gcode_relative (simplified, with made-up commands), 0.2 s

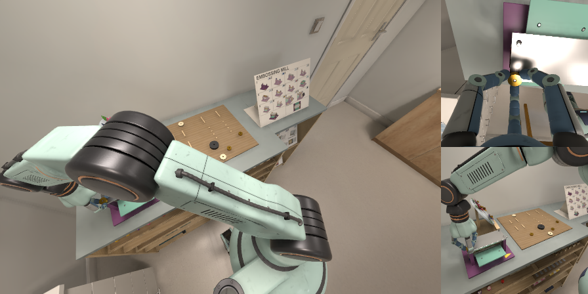R 373 498 122, 0 -1 -100, -36 -93 0, 20, tips 0 -18 147, 16 9 146, -16 9 146. Base. Camera 33 176 691, 50 -27 -82, -47 -88 0

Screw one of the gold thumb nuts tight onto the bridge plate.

G91 G1 X0.0 Y0.0 Z0.0 A0.0 B0.0 C0.0 S26.4
M100 (thumb) 0.0 -3.9 0.5
M100 (index) 4.8 2.5 0.3
M100 (middle) -5.3 2.4 0.4
